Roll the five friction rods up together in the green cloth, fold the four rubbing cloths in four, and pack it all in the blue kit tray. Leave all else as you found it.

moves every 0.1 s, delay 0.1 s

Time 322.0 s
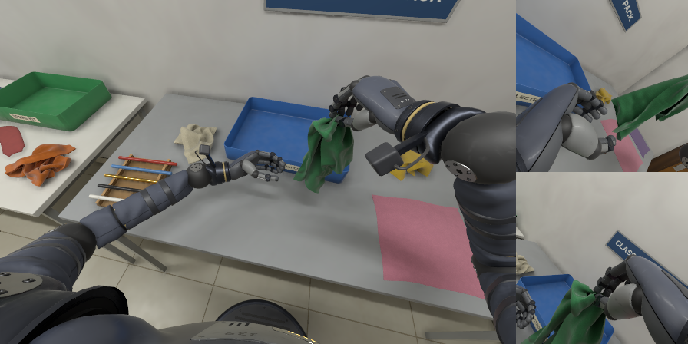C552 R540564331480582554472443577000t515544622i522557625m504556624r487553621l472555609e609597271 L515616339591503458458500409035t515478624i521428625m504427625r487428622l472426609e403610284 E510552

L515499493t500495499i500502500m500501500
L514498493t500499500m500502500r500501500l500501500
L514498493t500495499i500502500m500501500r500501500
L514499493t500501500m500502500r500501500l500501500
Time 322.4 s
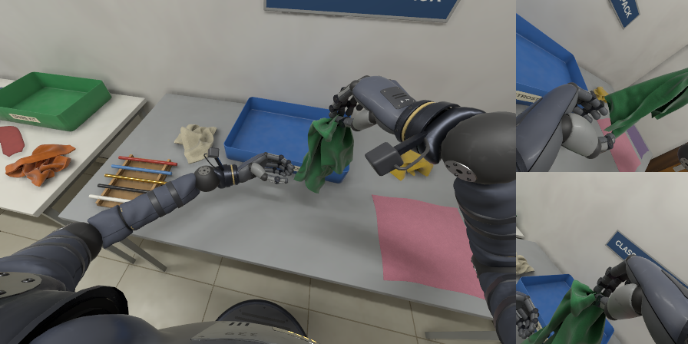C552 R540564331480582554472443577000t515544622i522557625m504556624r487553621l472555609e609597271 L522615336591503458458500409031t515475624i521430625m504429625r487429622l472427609e405611285 E510552

L514499493t500497500i500502500m500501500r500501500
L513499493t500502500i500501500m500502500l500501500
L510499495t500497500i500502500m500501500
L507499497t500502500i500499500
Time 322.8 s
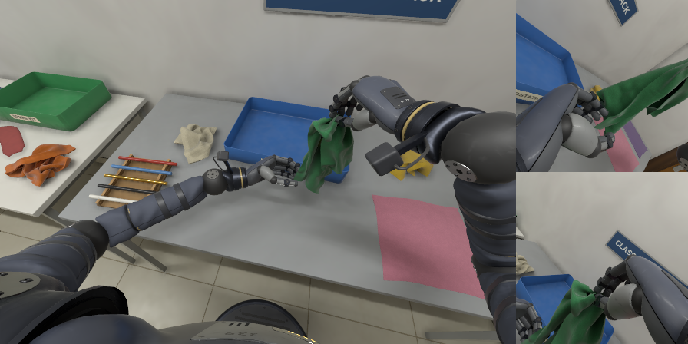C552 R540564331480582554472443577000t515544622i522557625m504556624r487553621l472555609e609597271 L527615333591503458458500409028t515474624i521432625m504431625r487430621l472428609e408611286 E510552

Li500499500
L501500499
hold
hold
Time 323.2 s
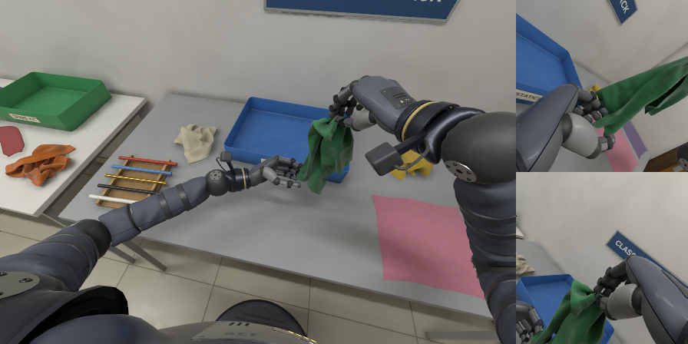C552 R540564331480582554472443577000t515544622i522557625m504556624r487553621l472555609e609597271 L528615333591503458458500409030t515476624i521431625m504431625r487430621l472428609e408611287 E510552

hold
hold
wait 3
Lr500501500l500501500
L501500500t500498500i500501500r500506500l500506500
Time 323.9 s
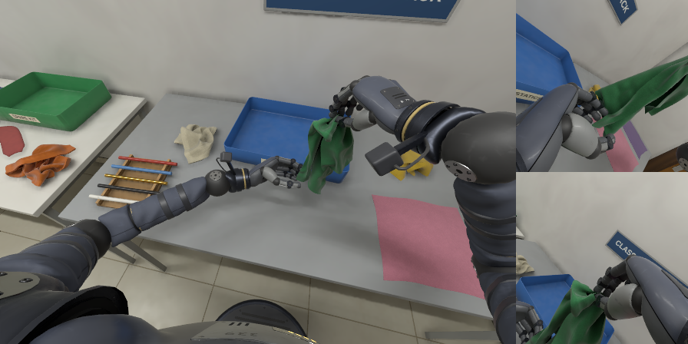C552 R540564331480582554472443577000t515544622i522557625m504556624r487553621l472555609e609597271 L528615333591503458458500409030t515476624i521431625m504431625r487430621l472428609e408611287 E510552

L502501499t500493499i500503499m500501500
L502502499t499500500i499500500m500499500
L502502499t500496500i500502500m500502500r500502500
L502501499t500500501m500503501
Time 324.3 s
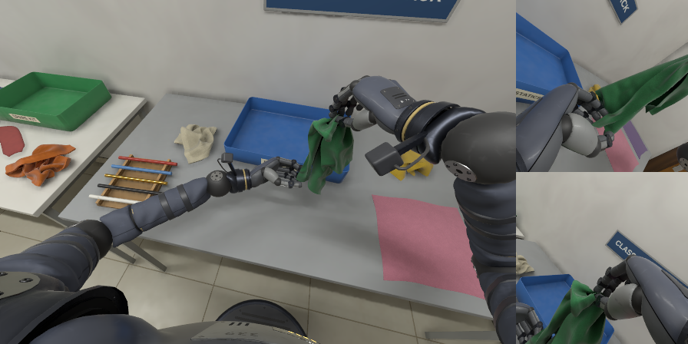C552 R540564331480582554472443577000t515544622i522557625m504556624r487553621l472555609e609597271 L529615332591503458458500409026t515473624i521432625m504431625r487436621l472434609e409612287 E510552

L502502498t500497500i500504500m500504500r500502500l501502500
L502502498t500496500i500504500m500505500
L502501499i500504500m500505500l500502500
L502501499i500501500m500501500r500503500l500503500
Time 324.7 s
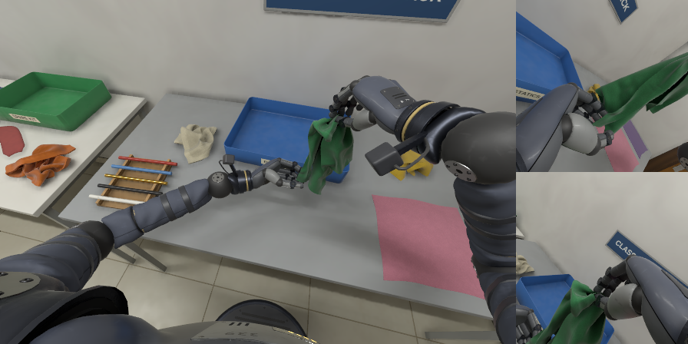C552 R540564331480582554472443577000t515544622i522557625m504556624r487553621l472555609e609597271 L530616332591503458458500409016t515468624i521437625m504437625r487438621l473436609e410612286 E510552

Lt500492498i500504499m500502499r500504500l500504500
L500500500t500499500i500501500r500504500l500504500
Lt501494498i500503499m500503499
Lt500504501i500498501m500499501r500498500l500498500
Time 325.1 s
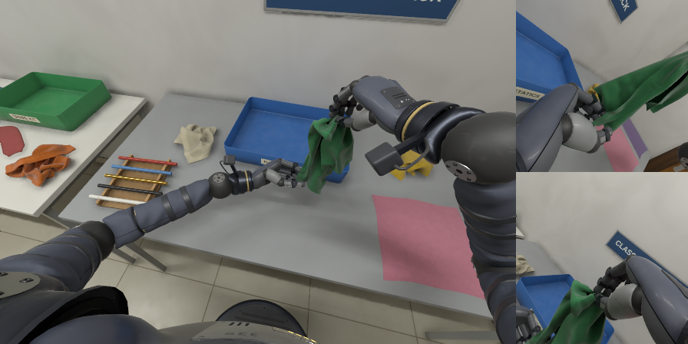C552 R540564331480582554472443577000t515544622i522557625m504556624r487553621l472555609e609597271 L530616332591503458458500409008t516463623i521440624m504439624r487442622l472440609e410613286 E510552

Li500499501m500500501r500496500l500496500
hold
Lt500497501i500505500m500505500r500505500l500505500
Li500506500m500505500r500505500l500505500
Lt500495500i500506500m500506500r500505500l500506500
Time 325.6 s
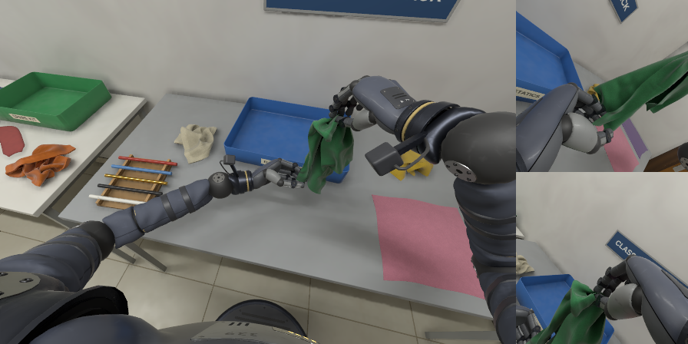C552 R540564331480582554472443577000t515544622i522557625m504556624r487553621l472555609e609597271 L530616332591503458458500409009t515466625i521441626m504441626r487442622l472440609e410613286 E510552

Lt500494500i500506500m500506500r500505500l500506500
Li500506500m500506500r500505500l500506500
Lt500495500i500507499m500506500r500505500l501506500
Lt500493499i500507498m500506499r500505500l501505500
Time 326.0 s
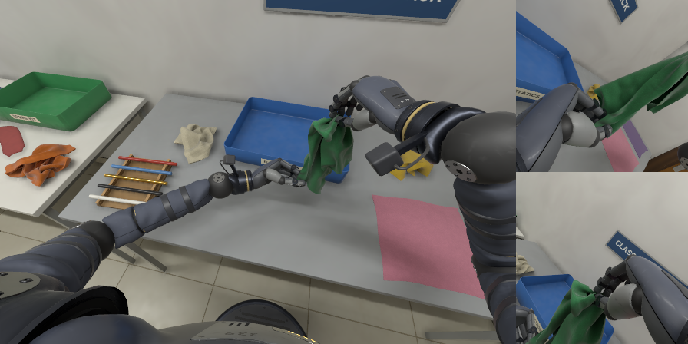C552 R540564331480582554472443577000t515544622i522557625m504556624r487553621l472555609e609597271 L530616332591503458458500409000t515460625i521447626m504449626r487448622l472447610e410613286 E510552

Lt500493499r500505500
Lt500495498i499504498m500501499
Lt501489496i499508497m500503499
Lt501483493i498512495m501505497
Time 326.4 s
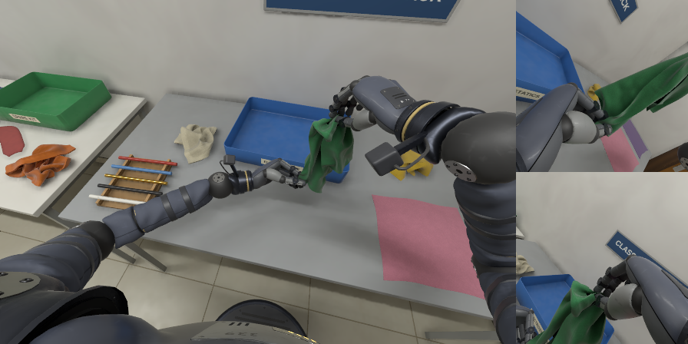C552 R540564331480582554472443577000t515544622i522557625m504556624r487553621l472555609e609597271 L530616332591503458458500409000t515460625i521448626m504451626r487453622l473451610e410613286 E510552

Lt502480492i498514495
hold
hold
Li500513495
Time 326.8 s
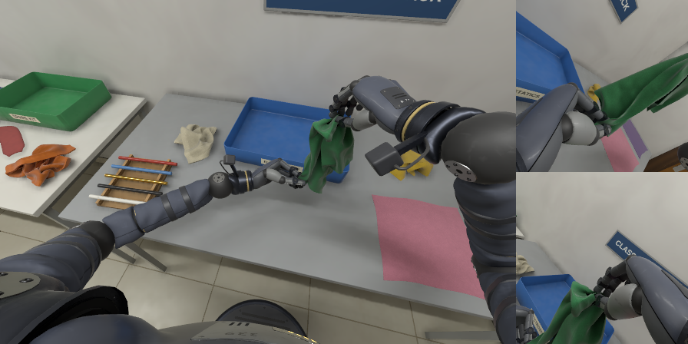C552 R540564331480582554472443577000t515544622i522557625m504556624r487553621l472555609e609597271 L530616332591503458458500409000t514459625i520449626m505452625r487453622l473451610e410613286 E510552

hold
hold
hold
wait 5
L493494501502501503500
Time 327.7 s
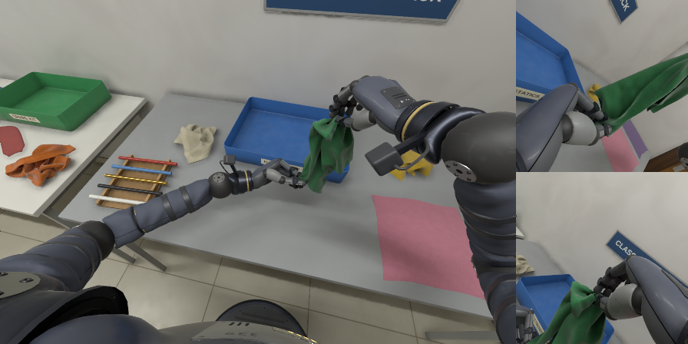C552 R540564331480582554472443577000t515544622i522557625m504556624r487553621l472555609e609597271 L530616332591503458458500409000t515460625i521449626m505452625r487453622l473451610e410613286 E510552

R500500500500499500500 L486488503505501505500e481477513
R499500500500498500500 L479482505508501507500
R500500500500497500500 L476478504510502509500
R500500500500497500500 L475476505512502510500
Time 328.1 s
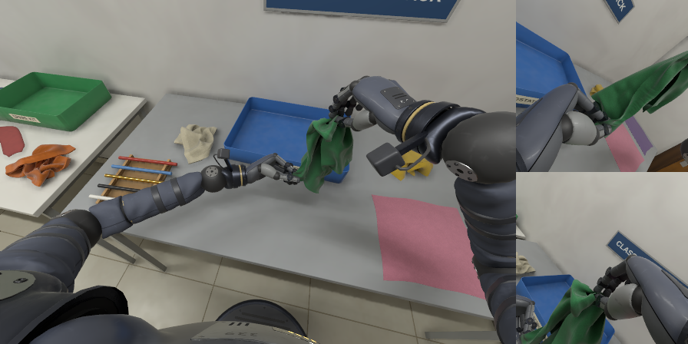C552 R539564331479582553470443576000t515544622i522557625m504556624r487553621l472555609e610597270 L523611333589515457456504410000t515460625i521449626m505452625r487453622l473451610e400600292 E510552

R500500500500497500500 L476476505512502510500
R501500499500497500500 L478476505512501510500
L478476504513500510500
R501500499500498500500 L479477504513500510500
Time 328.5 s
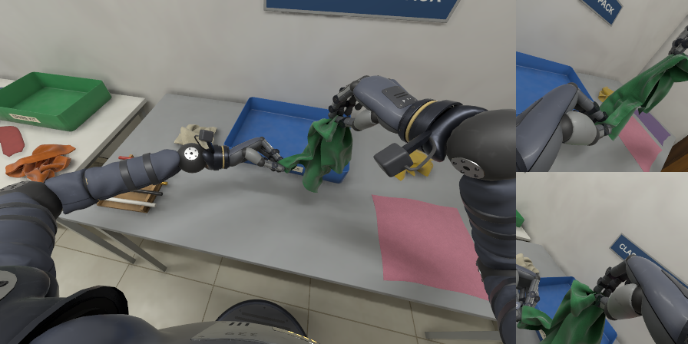C552 R540564331477582552467443575000t515544622i522557625m504556624r487553621l472555609e611597268 L513601335585536461454513412000t515459625i521449626m505452625r487453622l473451610e389581296 E510552

R501500498500497500500 L480478504513501510500
L482478503512501510500
R501500499500498500500 L483478503512500510500e488465497
R501500498500497500500 L485478503513500510500
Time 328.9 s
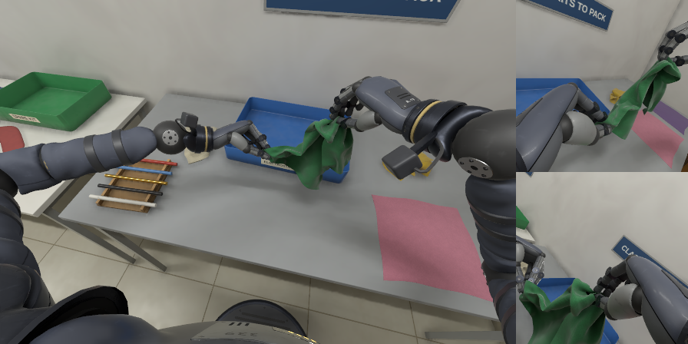C552 R540565331476582552465443574000t515544622i522557625m504556624r487553621l472555609e612597267 L504592337578555469451522416000t515459625i521449626m505452625r487453622l473451610e383565295 E510552

R502499498 L487477502513500509500
R502499498500498501500 L490478500513500509500
R502500498500497500500 L492478500513500508500
R502501498500497500500 L493477500514499507500
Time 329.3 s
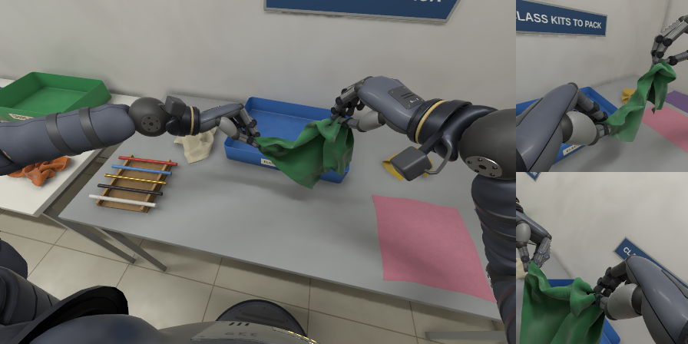C552 R541564330473582551462443573000t515544622i522557625m504556624r487553621l472555609e614597265 L498583338569570482447531421000t515459625i521449626m505452625r487453622l473451610e380557293 E510552

R501500499500498500500 L494477500515498506500m500505498
R501499498500498500500 L495478499515498506500
R502499498500498500500 L495478499515498505500
R503500498500497500500 L496478499515498505500
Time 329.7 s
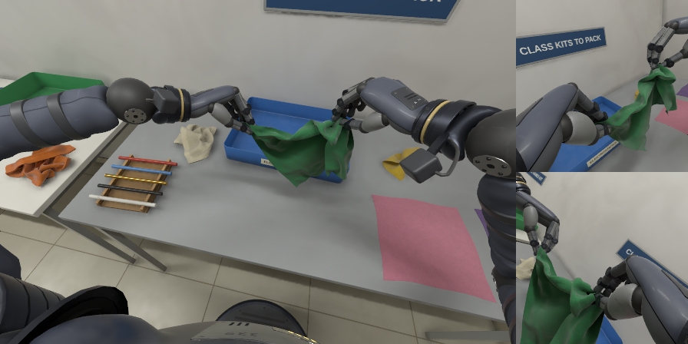C552 R541564329472582550459443571000t515544622i522557625m504556624r487553621l472555609e615597264 L495574339562578500446543428000t514459625i521449626m504452625r487453622l473451610e378553290 E510552

R503500499 L497479499514498506500
R503500498500498500500 L498479498514498506500
R502500498500498500500 L498479498514498505500
R502500499500498500500 L499484499511498504500
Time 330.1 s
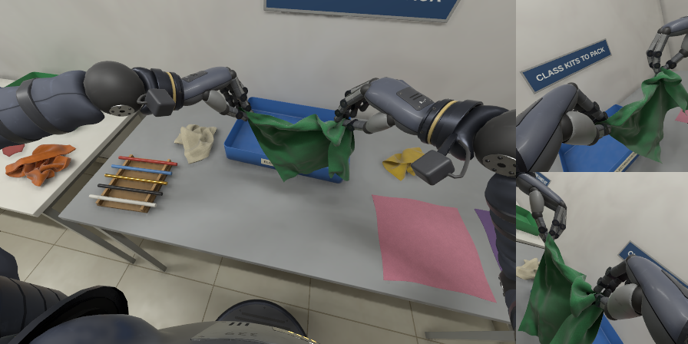C552 R542564329470582549457443570000t515544622i522557625m504556624r487553621l472555609e616597262 L494565339555581520444553437000t514459625i521449626m504452625r487453622l473451610e378551290 E510552

L500489499508499502500
R501500500500499500500 L500495500504500501500
L500499500
R500500500
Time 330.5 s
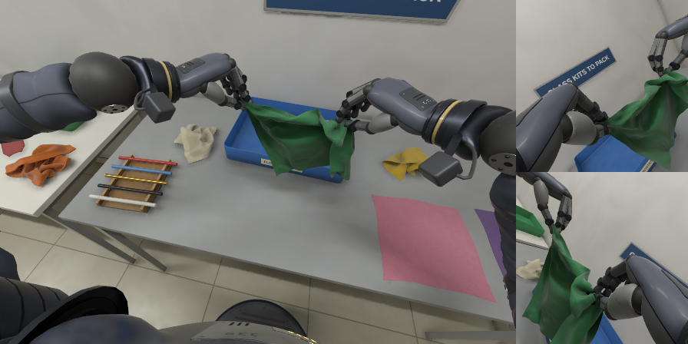C552 R543564328469582548456443569000t515544622i522557625m504556624r487553621l472555609e617597261 L493560339552581528443557441000t514459625i521449626m504452625r487453622l473451610e378550290 E510552

hold
hold
hold
hold
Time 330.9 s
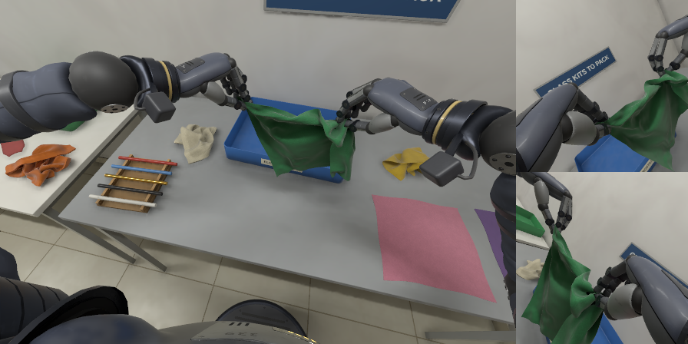C552 R543564328469582548456443569000t515544622i522557625m504556624r487553621l472555609e617597261 L493561339552581528443557441000t514459625i521449626m504452625r487453622l473451610e378550290 E510552

hold
Rt501509496i499493498
Rt501499499i499500499m500505500r500507501l499506501
Rt500484502i499511501m500514502r500512500l499514501
Rt500476502i500516500m500515501r500516500l500515501
Rt499479502i500515501m500513501r500510499l501511500
Ri500507500r500510500l501509499
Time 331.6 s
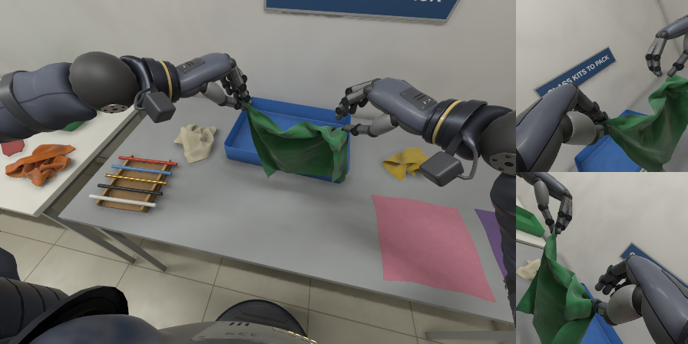C552 R543564328469582548456443569028t515527624i521570625m504570625r487567622l472570610e617597261 L493561339552581528443557441000t514459625i521449626m504452625r487453622l473451610e378550290 E510552

hold
hold
hold
hold
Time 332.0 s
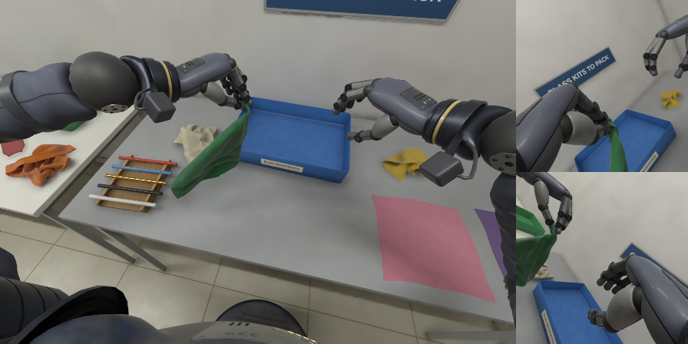C552 R543564328469582548456443569039t515519624i521574625m504574625r487575622l472577609e617597261 L493561339552581528443557441000t514459625i521449626m504452625r487453622l473451610e378550290 E510552

hold
hold
hold
R509498496499500499500t500498500i500502500m500502500r500502500l500502500 L502498500
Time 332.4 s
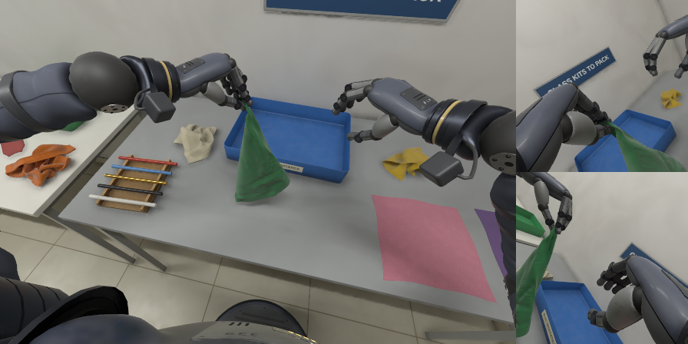C552 R543564328469582548456443569040t515519624i521574625m504575625r487575622l472577609e617597261 L493561339552581528443557441000t514459625i521449626m504452625r487453622l473451610e378550290 E510552

R518496492497500499500t500497500i500503500r500503500e510494489 L504496499
R523499490493499502500m500502500r500502500l500502500 L506494498501500501500
R525504490489498506500 L507493498502501501500
R524510491487497509500 L506493499502501500500
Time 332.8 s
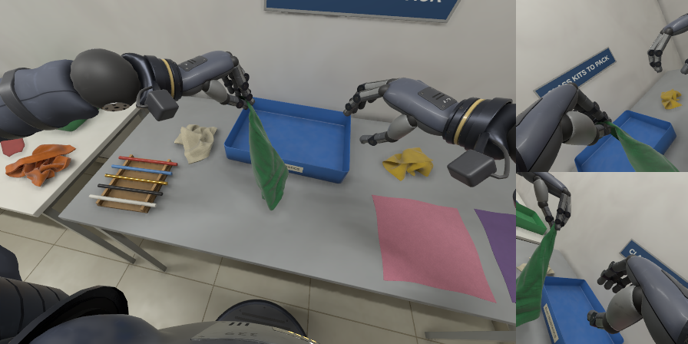C552 R550564325467585542456447573045t514517624i521577625m504577625r487577622l472579609e622595254 L495559339552581529442557442000t514459625i521449626m504452625r487453622l473451610e380550292 E510552

R521516492487497510500 L505493500502501500500
R518522493487498510500 L505494500503501500500
R515525494487498510500 L504494500503502500500
R513527496487497510500 L504494500502502500500
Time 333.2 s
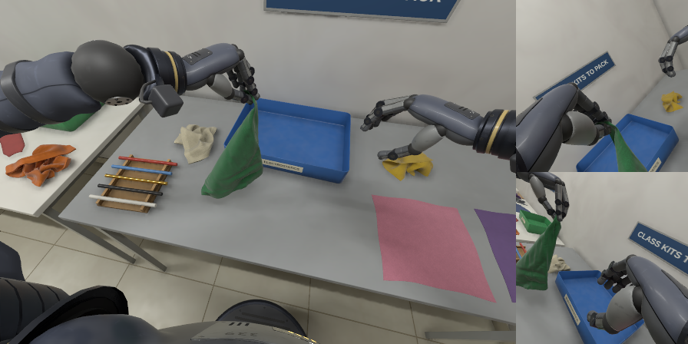C552 R559572321453585524460456580045t514517624i521577625m504577625r487577622l472579609e624598242 L498556339552580531441560445000t514459625i521449626m504452625r487453622l473451610e381549294 E510552

R511528497487497510500 L504494500502501500500e503495503
R508527499487498510500 L504495500503501500500e502495502
R505525500487498510500t501501500 L504496499503502500500
R502524501488499511500 L504496500
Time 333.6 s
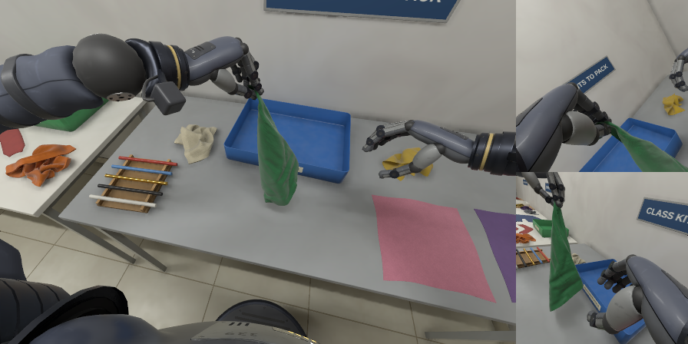C552 R562583319440580505463466587045t515517624i521577625m504577625r487577622l472579609e621603237 L499554339553579533440561449000t514459625i521449626m504452625r487453622l473451610e382547295 E510552

R500523501489502512500i500499500m500499500r500499500 L504495500501501501500
R498522502490503513500 L504495500502501501500
R496521502490503513500t500501500l500499500 L504496499502502500500
R494522503490503513500 L504496500502502500500
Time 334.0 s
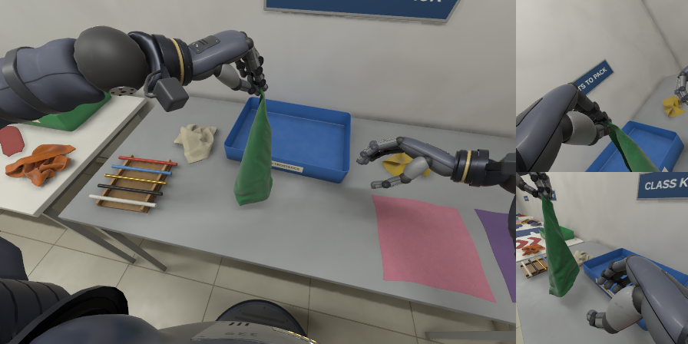C552 R562593320426567494471475592043t515518624i521576625m504576625r487576622l472579609e617609233 L501552339553578533438562452000t514459625i521449626m504452625r487453622l473451610e383546297 E510552

R491522503490503513500 L503496500
R489522504490503513500i500499500m500499500 L503496500501501500500
R487521505491503513500i501500500r500499500l500499500 L504496500502502500500
R484521506491502513500t500505500i500498500m500498500 L504497500
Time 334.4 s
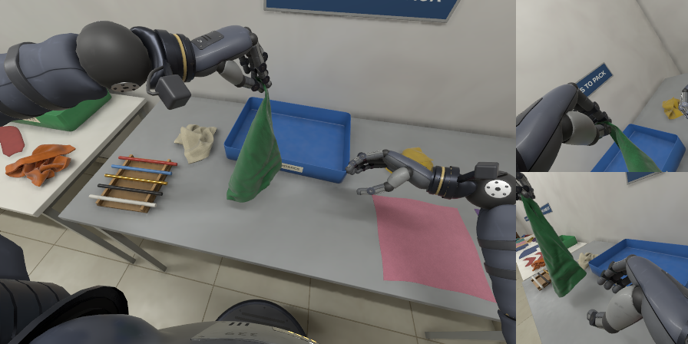C552 R557602321414549489479484596042t515518624i521575625m504576625r487576622l472578609e610615230 L503550339553578534437563454000t514459625i521449626m504452625r487453622l473451610e384546298 E510552

R482521507490502513500t500501500i500499500m500499500 L503497500501501500500
R480522508490503513500 L503497500502501500500
R478520509490503512500 L503497500502502500500
R481515507493502509500 L502498499
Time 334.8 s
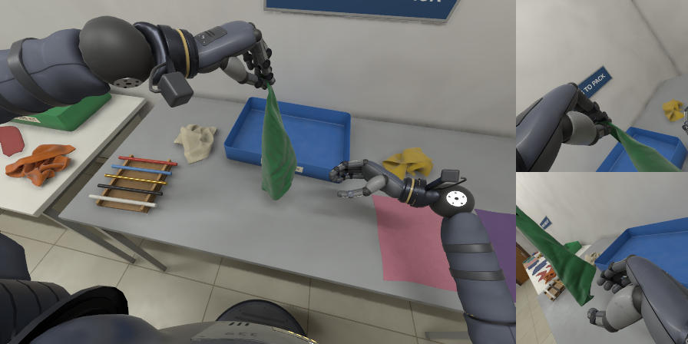C552 R549610324405529486484495599040t515520624i521574625m504574625r487575622l472577609e601622230 L504549339554577535436564457000t514459625i521449626m504452625r487453622l473451610e385545299 E510552

R488510505495502506500 L501498500
R494505502 L501499500
hold
hold
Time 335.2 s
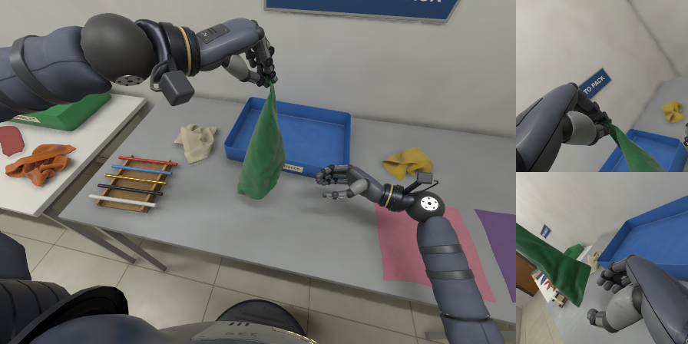C552 R544614326403521487487501599040t515519624i521574625m504574625r487575622l472577609e598623231 L505548339554577535436564458000t514459625i521449626m504452625r487453622l473451610e386545300 E510552

hold
hold
hold
hold
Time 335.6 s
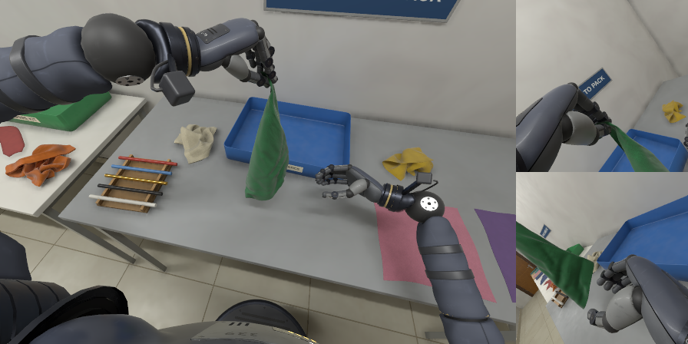C552 R544614326403521487487500599040t515519624i521574625m504574625r487575622l472577609e598623231 L505548339554577535436564458000t514459625i521449626m504452625r487453622l473451610e386545300 E510552

hold
hold
hold
hold
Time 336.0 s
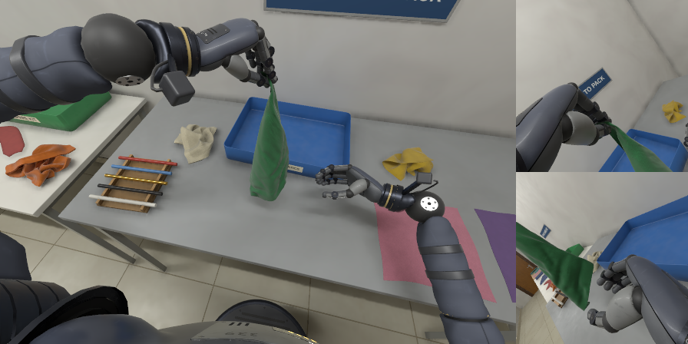C552 R544614326403521487487500599040t515519624i521574625m504574625r487575622l472577609e598623231 L505548339554577535436564458000t514459625i521449626m504452625r487453622l473451610e386545300 E510552

hold
hold
hold
hold
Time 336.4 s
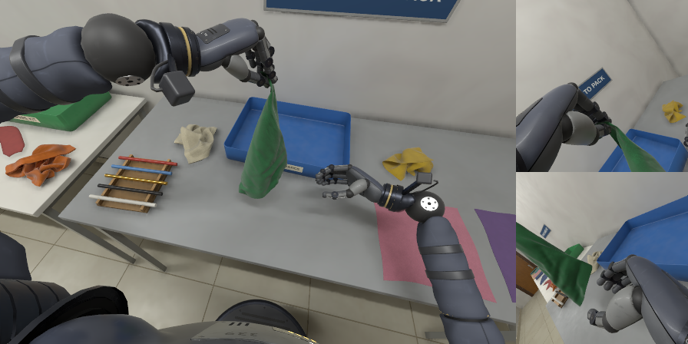C552 R544614326403521487487500599040t515519624i521574625m504574625r487575622l472577609e598623231 L505548339554577535436564458000t514459625i521449626m504452625r487453622l473451610e386545300 E510552

hold
hold
hold
hold
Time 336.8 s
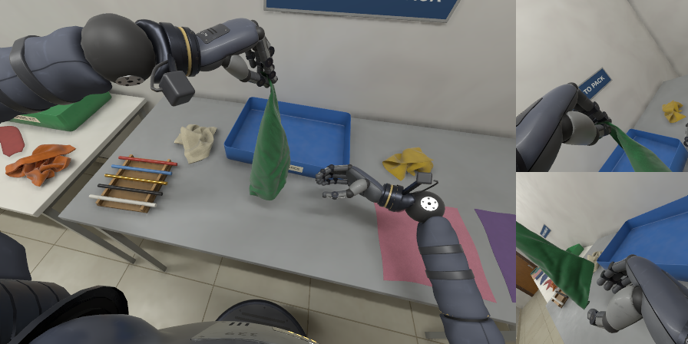C552 R544614326403521487487500599040t515519624i521574625m504574625r487575622l472577609e598623231 L505548339554577535436564458000t514459625i521449626m504452625r487453622l473451610e386545300 E510552

hold
hold
hold
hold
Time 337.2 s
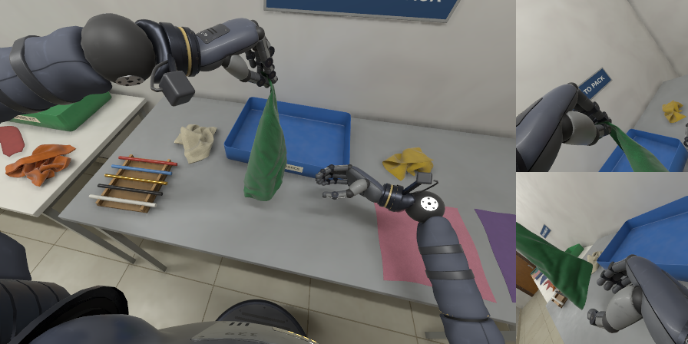C552 R544614326403521487487500599040t515519624i521574625m504574625r487575622l472577609e598623231 L505548339554577535436564458000t514459625i521449626m504452625r487453622l473451610e386545300 E510552

hold
hold
hold
hold
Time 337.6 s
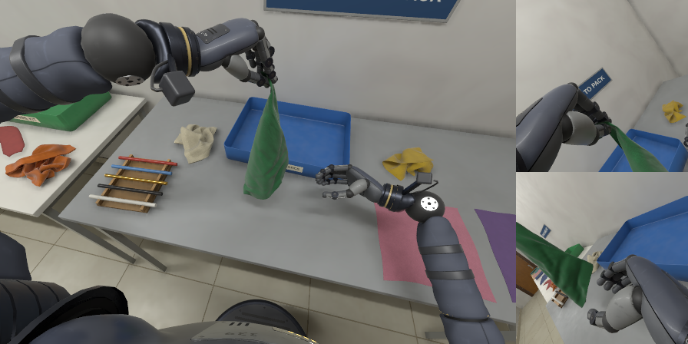C552 R544614326403521487487500599040t515519624i521574625m504574625r487575622l472577609e598623231 L505548339554577535436564458000t514459625i521449626m504452625r487453622l473451610e386545300 E510552

hold
hold
hold
hold
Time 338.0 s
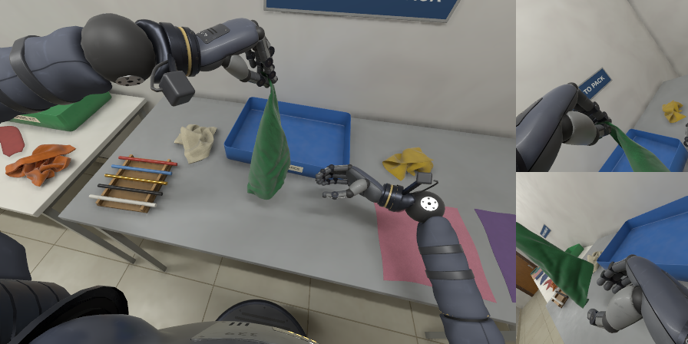C552 R544614326403521487487500599040t515519624i521574625m504574625r487575622l472577609e598623231 L505548339554577535436564458000t514459625i521449626m504452625r487453622l473451610e386545300 E510552

hold
hold
hold
hold
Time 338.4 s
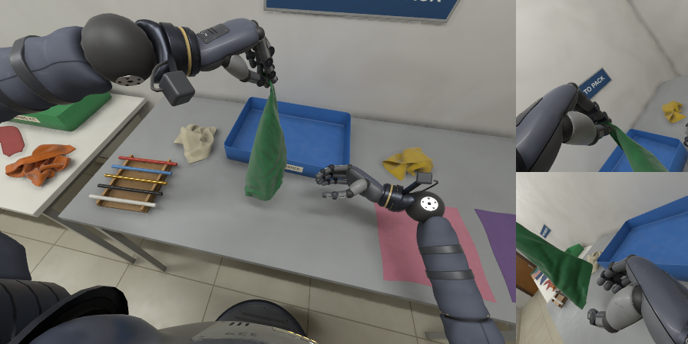C552 R544614326403521487487500599040t515519624i521574625m504574625r487575622l472577609e598623231 L505548339554577535436564458000t514459625i521449626m504452625r487453622l473451610e386545300 E510552

hold
hold
hold
hold
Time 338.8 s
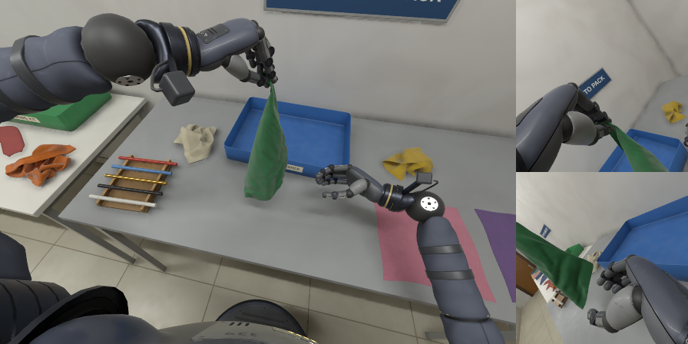C552 R544614326403521487487500599040t515519624i521574625m504574625r487575622l472577609e598623231 L505548339554577535436564458000t514459625i521449626m504452625r487453622l473451610e386545300 E510552

hold
hold
hold
hold
